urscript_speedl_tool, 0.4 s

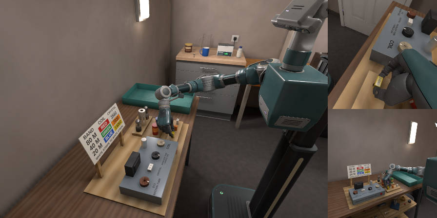R 47 614 720, 33 94 -9, -28 1 -96, 9, tips 15 29 124, 15 61 125, 6 45 65, -10 42 57, -21 41 52. Base. Camera 668, 0 54 84, 100 0 0

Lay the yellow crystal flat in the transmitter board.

speedl(in_tool([0.000, 0.000, 0.000, 0.00, 0.00, 0.00]), a=5)
rq_move(212)
set_thumb([-0.002, -0.035, 0.005])
set_index([-0.004, 0.031, 0.007])
set_middle([0.000, 0.000, 0.003])
set_ring([0.000, 0.000, 0.000])
set_little([0.000, 0.000, 0.000])
set_base([0.000, 0.000, 0.000])
